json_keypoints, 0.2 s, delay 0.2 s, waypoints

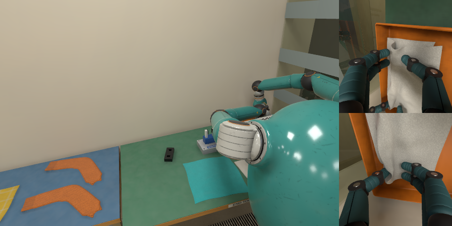R 621 -294 833, 0 -21 -98, 0 98 -21, 22, tips 0 -20 145, 12 19 146, -12 19 146. L 439 -296 835, 0 -69 -72, 0 72 -69, 22, tips 0 20 146, 12 -19 147, -12 -19 147. Base. Camera -398 513 1535, 87 -16 -46, -23 -97 -10
{"right": {"points": [620.9, -269.3, 950.8, 621.1, -314.9, 837.8, 621.1, -273.5, 829.0], "thumb": [0.0, -20.3, 145.3], "index": [11.5, 19.1, 146.4], "middle": [-11.5, 19.0, 146.4]}, "left": {"points": [439.8, -212.3, 921.3, 439.3, -280.6, 820.4, 439.5, -310.7, 849.5], "thumb": [0.0, 20.2, 145.6], "index": [11.5, -18.9, 146.7], "middle": [-11.5, -18.8, 146.8]}, "base": [0.0, 0.0, 0.000]}

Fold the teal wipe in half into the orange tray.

{"right": {"points": [619.5, -272.5, 956.6, 620.3, -327.0, 847.6, 620.3, -286.8, 835.6], "thumb": [0.0, -19.9, 145.3], "index": [11.5, 18.7, 146.2], "middle": [-11.5, 19.5, 146.7]}, "left": {"points": [440.1, -225.6, 930.0, 439.6, -293.5, 828.8, 439.8, -324.4, 858.6], "thumb": [0.0, 21.0, 146.1], "middle": [-11.5, -18.8, 147.0]}, "base": [-0.2, 0.4, 0.000]}
